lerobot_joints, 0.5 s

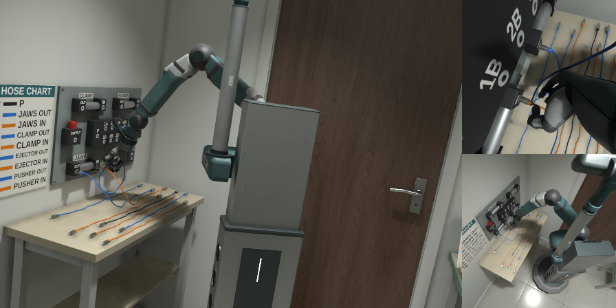R joints -63 47 99 14 113, 312 554 148, -27 69 -67, 61 -41 -67, 11, tips 17 28 106, 18 66 108, 7 43 74. Torso joints 746. Base. Camera -1550 427 602, 97 -19 -18, -17 -97 15
{"j1.pos": -63.2, "j2.pos": 47.0, "j3.pos": 99.2, "j4.pos": 13.7, "j5.pos": 113.5, "grip.pos": 12, "thumb_x.pos": 17.2, "thumb_y.pos": 28.5, "thumb_z.pos": 106.3, "index_x.pos": 17.7, "index_y.pos": 65.8, "index_z.pos": 107.9, "middle_x.pos": 6.6, "middle_y.pos": 43.3, "middle_z.pos": 73.7, "t1.pos": 746.2, "forward.pos": 0.0, "left.pos": 0.0, "turn_left.pos": 0.0}

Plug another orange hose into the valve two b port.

{"j1.pos": -60.6, "j2.pos": 37.2, "j3.pos": 119.5, "j4.pos": 0.6, "j5.pos": 99.2, "grip.pos": 12, "thumb_x.pos": 17.2, "thumb_y.pos": 27.9, "thumb_z.pos": 106.6, "index_x.pos": 17.8, "index_y.pos": 66.3, "index_z.pos": 107.9, "middle_x.pos": 6.6, "middle_y.pos": 44.0, "middle_z.pos": 72.9, "t1.pos": 746.1, "forward.pos": 0.0, "left.pos": 0.0, "turn_left.pos": 0.0}
